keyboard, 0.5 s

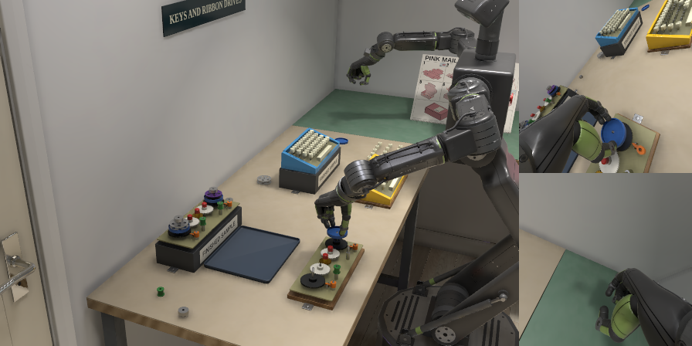R 418 688 2423, 0 100 0, -74 -1 68, 9, tips 17 30 106, 18 65 108, 6 43 74, -10 40 66, -22 39 59. L 206 779 1374, 3 100 2, 52 0 -85, 36, tips 14 -20 124, 24 -71 125, 6 -73 125, -10 -43 55, -22 -42 51. Base. Camera 1687, 0 41 91, 100 0 0

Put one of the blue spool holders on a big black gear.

L> f9 x15
